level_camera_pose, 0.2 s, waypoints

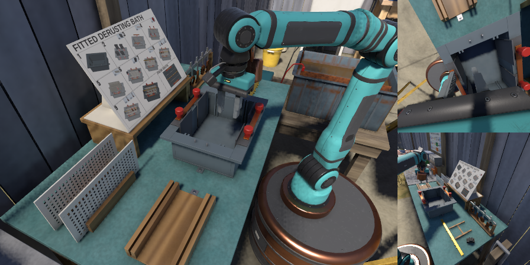R 87 409 577, 1 100 0, -84 0 55, 38. Base. Camera 639, 0 65 76, 100 0 0
R522602394501600500416500555038 B500500500

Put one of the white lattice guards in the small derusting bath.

R512597393500600500416500555038
